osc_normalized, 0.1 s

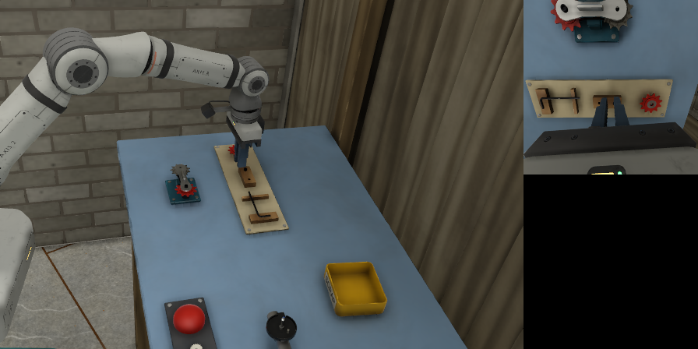R 643 267 62, 0 0 -100, -29 96 0, 11. Camera 529 -864 910, 12 78 -61, 99 -6 11

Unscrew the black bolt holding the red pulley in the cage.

[-0.058, -0.041, 0.018, 0.000, -0.002, -0.303, 0.80]
